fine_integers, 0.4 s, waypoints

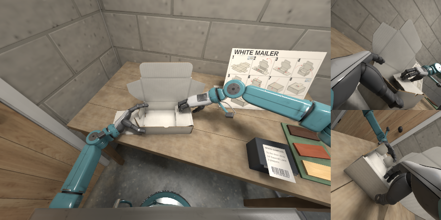R 518 -113 64, 25 20 -95, -1 98 20, 53, tips 15 15 124, 21 84 125, 4 81 125. L 470 94 69, 0 -100 -4, -98 1 -19, 96, tips 16 17 120, 22 -111 121, 10 -114 122. Base. Head 0 52. Camera 156 0 521, 62 0 -78, 0 -100 0
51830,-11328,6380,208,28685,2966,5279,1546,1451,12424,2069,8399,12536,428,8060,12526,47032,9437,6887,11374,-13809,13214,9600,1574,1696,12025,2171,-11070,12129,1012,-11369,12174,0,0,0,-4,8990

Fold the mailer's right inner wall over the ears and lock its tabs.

52205,-11180,5842,174,28963,2612,4036,1549,2167,12424,2067,7741,12516,438,7647,12515,47059,9451,6216,11515,-13489,13000,9600,1532,1702,12067,2108,-11003,12147,387,-11180,12260,-9,6,-2,15,8985
